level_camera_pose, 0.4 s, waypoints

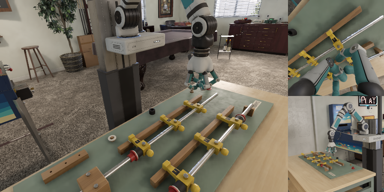R 217 307 615, 1 100 0, 69 -1 -73, 39, tips 0 28 100, 11 -4 126, 16 22 109, -16 22 108, -12 -4 127. Base. Camera 452, -3 47 88, 100 6 0
R554577404501600500569499427039t500500500i500500500m500500500r500500500l500500500 B500500500

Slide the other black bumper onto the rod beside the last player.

R548579404514599501580489441039i503499506l497498507
